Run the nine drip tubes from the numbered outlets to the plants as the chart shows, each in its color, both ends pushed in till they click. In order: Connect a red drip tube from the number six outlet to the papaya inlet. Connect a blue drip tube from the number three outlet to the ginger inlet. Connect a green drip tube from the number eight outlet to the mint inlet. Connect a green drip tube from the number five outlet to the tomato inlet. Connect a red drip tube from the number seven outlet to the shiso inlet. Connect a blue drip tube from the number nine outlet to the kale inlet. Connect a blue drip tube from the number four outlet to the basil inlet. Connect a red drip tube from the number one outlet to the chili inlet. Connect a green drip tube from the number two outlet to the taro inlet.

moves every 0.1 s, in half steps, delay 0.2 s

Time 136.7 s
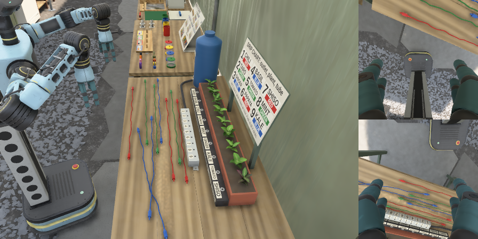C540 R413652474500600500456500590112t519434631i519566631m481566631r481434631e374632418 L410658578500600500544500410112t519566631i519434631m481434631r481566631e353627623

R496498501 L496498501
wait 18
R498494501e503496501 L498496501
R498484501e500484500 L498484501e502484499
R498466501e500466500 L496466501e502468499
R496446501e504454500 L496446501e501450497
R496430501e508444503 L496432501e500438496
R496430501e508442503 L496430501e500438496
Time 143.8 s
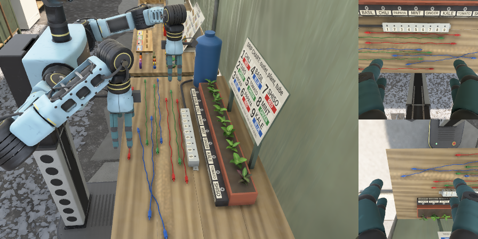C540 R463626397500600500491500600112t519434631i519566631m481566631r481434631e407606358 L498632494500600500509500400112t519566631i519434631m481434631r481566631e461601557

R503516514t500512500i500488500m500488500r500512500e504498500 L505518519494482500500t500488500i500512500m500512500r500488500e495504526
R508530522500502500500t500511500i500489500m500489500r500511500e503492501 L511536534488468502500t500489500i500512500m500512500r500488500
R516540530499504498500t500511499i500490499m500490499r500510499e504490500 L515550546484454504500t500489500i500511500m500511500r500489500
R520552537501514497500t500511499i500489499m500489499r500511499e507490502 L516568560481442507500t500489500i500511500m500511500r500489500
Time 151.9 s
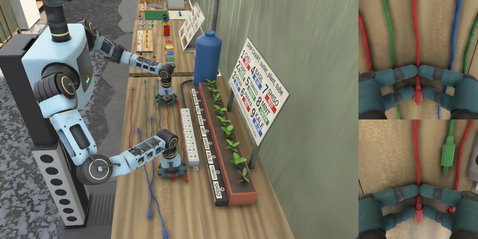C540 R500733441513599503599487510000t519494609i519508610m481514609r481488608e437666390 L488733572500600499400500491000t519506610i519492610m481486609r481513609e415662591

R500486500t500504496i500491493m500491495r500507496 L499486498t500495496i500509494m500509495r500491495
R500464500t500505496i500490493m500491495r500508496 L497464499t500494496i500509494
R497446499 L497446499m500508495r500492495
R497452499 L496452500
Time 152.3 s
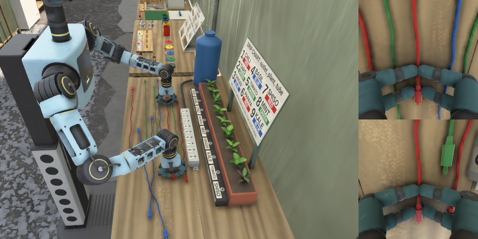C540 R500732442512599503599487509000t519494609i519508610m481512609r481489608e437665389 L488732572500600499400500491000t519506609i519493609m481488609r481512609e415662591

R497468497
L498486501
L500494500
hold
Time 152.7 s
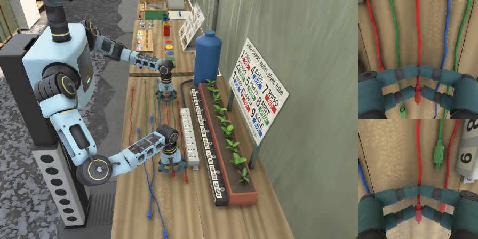C540 R500725441513599503599487509000t519494609i519507610m481512609r481489608e437664388 L488726572500600499400500491000t519506609i519493609m481488609r481511609e415660593

hold
R498490501507504495500 L497490499496498500500
R500478500516506492500 L499478498493496498500
R501460502529512485500 L501464497487492499500
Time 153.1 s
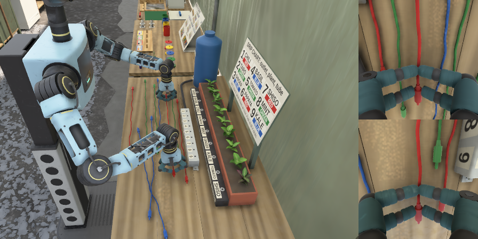C540 R500725441513599503599487509000t519494609i519507610m481512609r481489608e437664387 L488725572500600499400500491000t519506609i519493609m481488609r481511609e415660593

R501446502539516479500 L505450496484488497500
R500434504550520475500 L509438495478484498500
R498426507558524472500 L514428491474480495500
R497418510564524472500 L519424488473478495500
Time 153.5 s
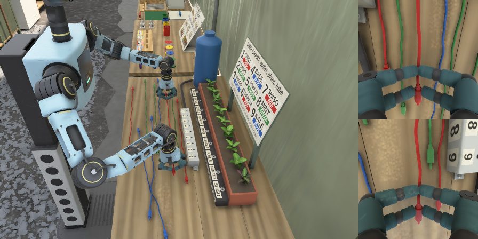C540 R501719442521596516598479501000t519494609i519507610m481512609r481489608e431661381 L489720571501600492401500487000t519506609i519493609m481488609r481511609e414659595

R496416512569524474500 L523424487472478494500
R492416514573522477500e434448444 L528426483470478494500
R493420515574522481500e439448451 L531428480470478494500
R491422516575520484500 L536432478470478494500
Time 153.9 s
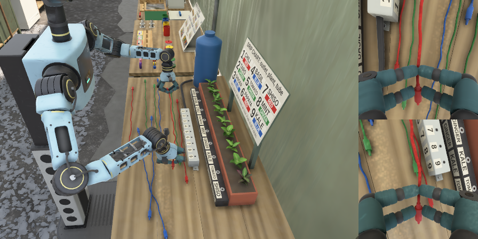C540 R501707444538582542593468479000t519494609i519507610m481512609r481489608e420655371 L492709569506598479403500476000t519506609i519493609m481488609r481511609e414657596

R490426519576518491500 L538434475472478494500
R491434516573518494500 L539440474471478492500
R493440515570516499500 L539444473473480491500
R494444517572516503500 L543446471472480489500
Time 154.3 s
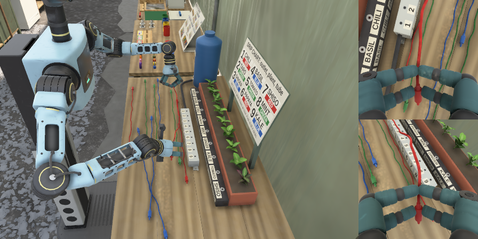C540 R500696447547561563588472461000t519494609i519507609m481512609r481489608e414649366 L497699566511594466406499466000t519506609i519493609m481488609r481511609e415657595

R493444522573516507500 L546448468472480487500
R494446524576516510500 L550446464469480486500
R495448527578516513500 L555448460468478484500
R498452533577514518500 L560450454465478481500
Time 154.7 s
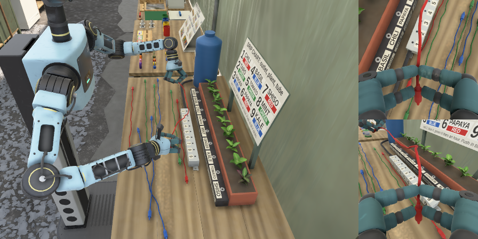C540 R499686451553532578584494446000t519494609i519507609m481512609r481489608e404655370 L505690561521586453411498455000t519506609i519493609m481488609r481511609e419659593

R500456540575516523500 L564452448462476478500
R507462553571518529500 L570454437457474471500
R513468563563522532500 L576456429454470468500
R524478574546524532500 L575468420452466465500
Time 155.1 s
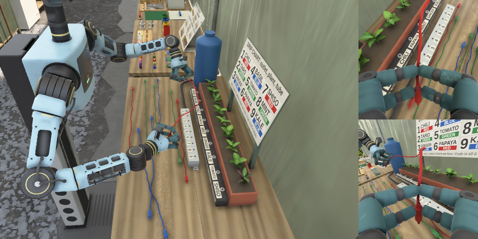C540 R499678456558506581578525443000t519494609i519507610m481512609r481489608e397668382 L515682553535574442416496445000t519506609i519493609m481488609r481511609e422662588

R532490578530528527500 L570478420454464464500
R535500576510528520500 L560492426459462466500
R537510569495530510500 L549504432467462470500
R541524564478532500500e638466474 L542520437473456469500
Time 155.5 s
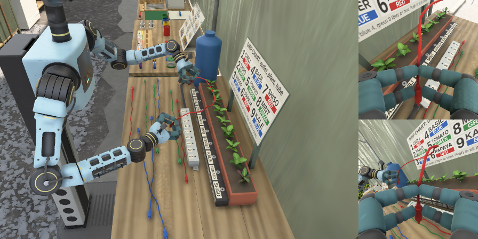C540 R502674466566496575566550444000t519494609i519507610m481512609r481489608e399672387 L525677543553554435424495435000t519506609i519493609m481488609r481511609e422668581

R547540561465536492500 L538534436477448468500
R553556561451538482500 L532548439480440465500
R551566562444538476500 L527558443485436461500
R547572557444534472500 L521566454491434460500
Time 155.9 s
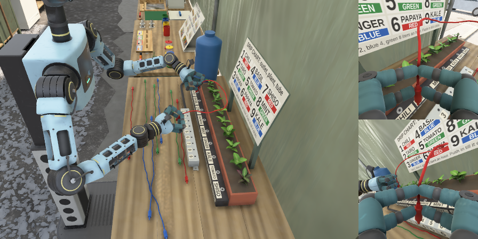C540 R511678478580502560553546429000t519494609i519507610m481512609r481489608e422670386 L535679532577531444443494418000t519506609i519493609m481488609r481511608e417678566

R542574548448530470500 L517570461496436461500
R534572539455524472500 L512568470499444464500
R528570528463518476500 L508568476501454470500
R523574521474512482500 L507574480502468478500
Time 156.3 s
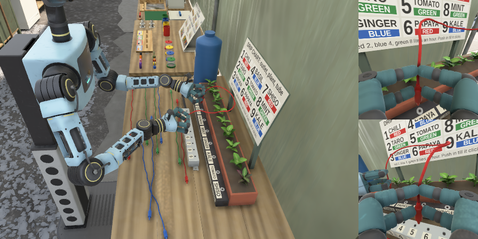C540 R519689486590504544543517411000t519494609i519507609m481512609r481489608e428676400 L540689526595511472472498404000t519506609i519493609m481488609r481511608e411683547

R522576517 L510578486
R518570513494502496500 L510572492
R514558508 L508558499
R505538502 L504536500
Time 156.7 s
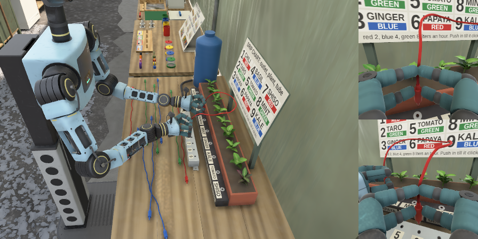C540 R522699489593501538538501407000t519494609i519507609m481512609r481489608e429678408 L542698523599500487487501401000t519506609i519493609m481488609r481511608e413683545

L501518502
hold
hold
hold
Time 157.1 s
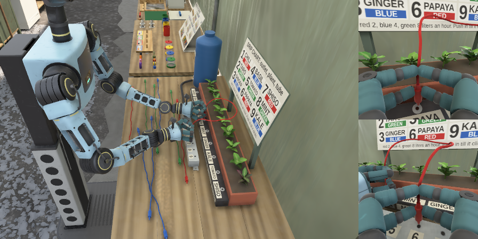C540 R524706490593500538538500407000t519494609i519507609m481512609r481489608e431679412 L543706523599499489489501401000t519506609i519493609m481488609r481511608e418681548

hold
hold
hold
R498498501
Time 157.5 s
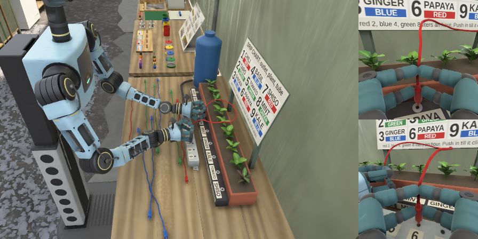C540 R524706490593501538538500407000t519494609i519507609m481512609r481489608e431679412 L543706523599500489489501401000t519506609i519493609m481488609r481511608e418681548

hold
hold
hold
hold
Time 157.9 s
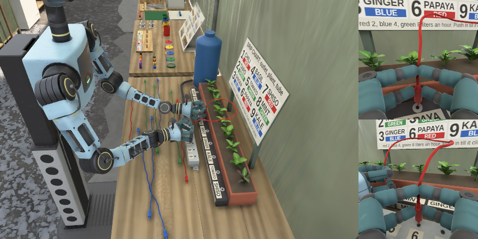C540 R524706490593501538538500407000t519494609i519507609m481512609r481489608e431679412 L543706523599500489489501401000t519506609i519493609m481488609r481511608e418681548

hold
hold
R500504500 L498502501
R500508500499500498500 L498508501
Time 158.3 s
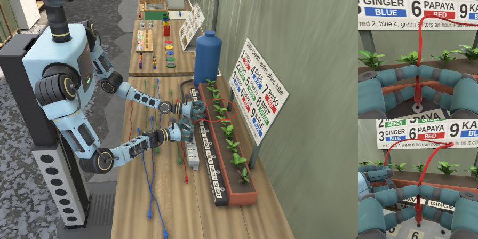C540 R524706490593501538538500407000t519494609i519507609m481512609r481489608e431679412 L543706523599500489489501401000t519506609i519493609m481488609r481511608e418681548

R500510500 L498510501
R500508500 L498510501
R500510500 L500510500
R500510500 L500510500
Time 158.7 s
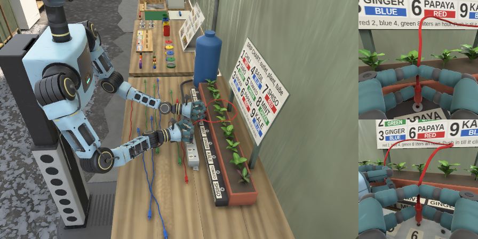C540 R525707490593500538538500407000t519494609i519507609m481512609r481489608e431679412 L543707523599500489489501401000t519506609i519493609m481488609r481511608e419681548

R498512501 L500512500
R498512501 L498512501
hold
hold
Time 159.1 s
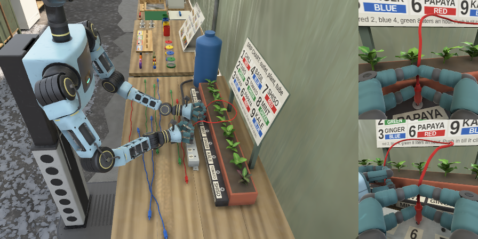C540 R525709491593500538538500407000t519494609i519507609m481512609r481489608e432679413 L543709523599499489489501401000t519506609i519493609m481488609r481511608e420681548

hold
hold
hold
hold
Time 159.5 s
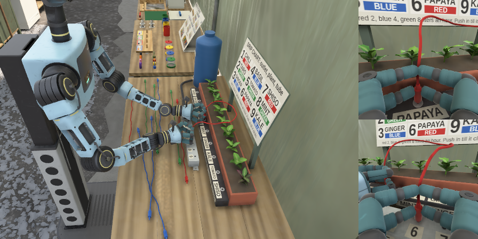C540 R525710491593500538538500407000t519494609i519507609m481512609r481489608e432679414 L543709523599499489489501401000t519506609i519493609m481488609r481511608e420680548

R497502499t500506495i500490492m500491493r500509494 L498502501t500494495i500510493m500510494r500491494
R497504499t500509492i500485487m500486488r500514489 L497504499t500490492i500515488m500515489r500486489
R498506501t500511491i500483484m500484486r500516487 L499506498t500489490i500516485m500516486r500484486
R500508500 L499508498i500516485m500516486
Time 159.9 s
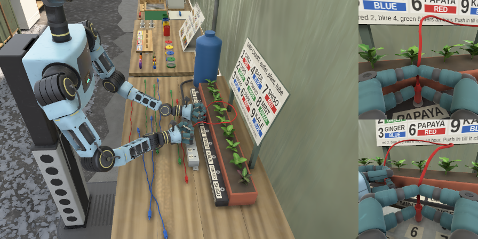C540 R525710491593500538538500407000t519494609i519507609m481511609r481489608e432679414 L543710523599500489489501401000t519506609i519493609m481488609r481511608e421680548

R500510500 L500510500
R500514500 L500514500r500484487
R500516500 L500516500
R499518498 L498518501
